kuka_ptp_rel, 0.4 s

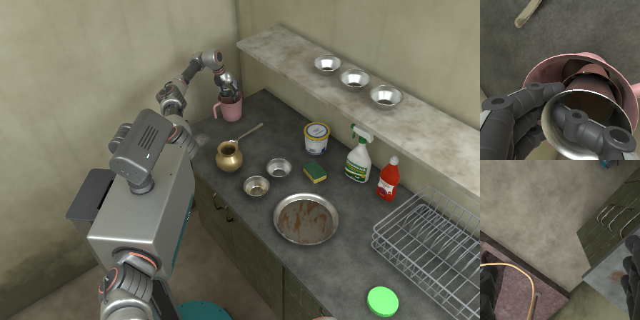R joints 127 58 -116 85 -72 97 114, 541 -397 368, 0 0 -100, 0 100 0, 126, tips 0 -75 145, 23 74 147, 0 74 147, -23 74 147. L joints 118 119 -98 43 -96 82 115, 112 932 139, 28 8 -96, -94 -19 -29, 0, tips 0 0 138, 23 -4 142, 0 -12 147, -23 -6 142. Torso joints 811. Base. Camera 491 -673 1337, -16 69 -71, 99 15 -8

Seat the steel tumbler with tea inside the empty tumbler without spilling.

L: PTP_REL {A1 0.87, A2 0.02, A3 -1.27, A4 -0.51, A5 0.14, A6 -0.70, A7 -0.39}
